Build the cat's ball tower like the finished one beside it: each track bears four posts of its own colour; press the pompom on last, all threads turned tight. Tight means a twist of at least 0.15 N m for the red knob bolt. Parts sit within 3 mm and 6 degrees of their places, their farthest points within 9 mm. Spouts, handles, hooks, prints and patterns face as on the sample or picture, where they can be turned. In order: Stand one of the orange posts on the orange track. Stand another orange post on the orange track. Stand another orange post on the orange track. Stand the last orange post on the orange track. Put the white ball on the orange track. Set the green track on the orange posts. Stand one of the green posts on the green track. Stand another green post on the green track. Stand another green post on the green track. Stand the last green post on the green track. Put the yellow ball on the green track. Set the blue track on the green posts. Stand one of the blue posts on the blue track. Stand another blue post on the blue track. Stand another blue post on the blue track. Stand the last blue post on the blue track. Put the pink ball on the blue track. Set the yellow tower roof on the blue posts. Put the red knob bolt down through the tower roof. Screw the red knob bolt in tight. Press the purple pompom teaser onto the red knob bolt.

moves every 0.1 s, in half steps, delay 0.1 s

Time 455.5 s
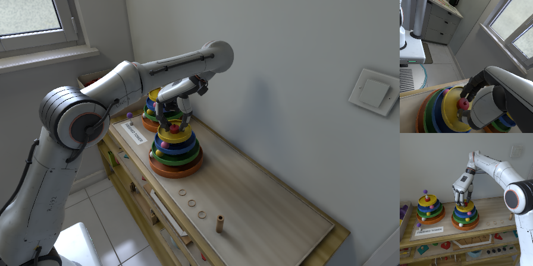C537 R480620422500600500403500523028t521541676i534590678m509591678r486557591l470556582e441560345

R499504497500514500500r500500496l501501496
R498508499500530500500m500493498r500500496
R498508499500552500500t501513497r500501496l500501497
R499506497501570498500t502516496i499493498m500492497r500501496l500501497
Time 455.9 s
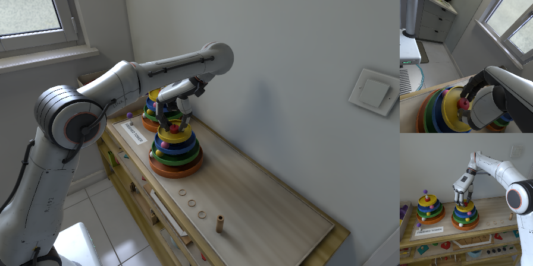C537 R480620422500600500406500534028t521541676i534590677m509590677r486557586l470557578e439558343

R499504497503582499500t501516496m500492498r499501496l500501497
R497504496503584499500r499501497l500501497
R497504496503586499500r499502498
R496502498504584497500
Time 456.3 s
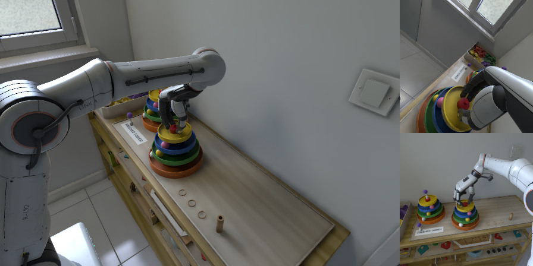C537 R480620422499600499439501579028t521541676i534589677m509590677r486558582l469559574e428550330

R498502499504578497500t502516496r500502499
R497502501504572497500
R497502501503566499500r500502499l500500499
R497500501501562498500
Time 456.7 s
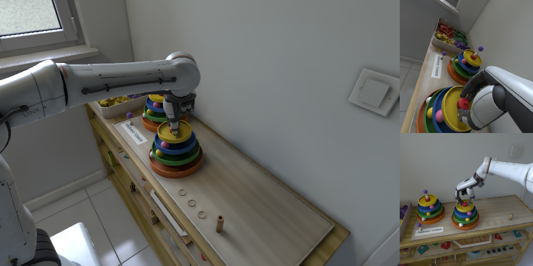C537 R480620422499600499499501600028t521540676i534589677m509590678r486560580l469559573e412545316

R499500502501556498500
R499500502501552498500
R499500502501552498500
R499500502501550498500
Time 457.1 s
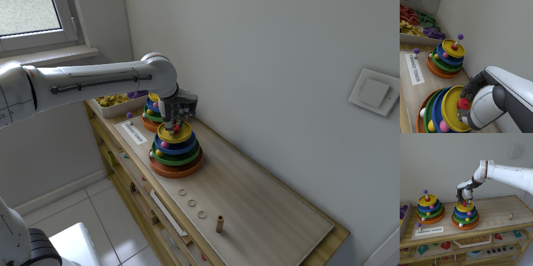C537 R480620422499600499536501593028t521540676i534589677m509590678r486561580l469559572e407545311

R499500502501550498500
R499500502501552498500
R499500502501554498500
R499502502500554500500
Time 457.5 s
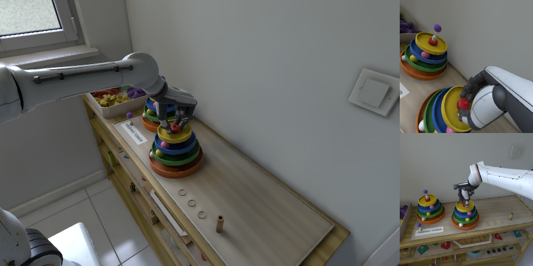C537 R480620422499600500572500570028t521540676i534589677m509590678r486561580l469559572e405545308

R499502502498560499500
R499502502498568499500
R499504502498578499500
R498504504500582500500
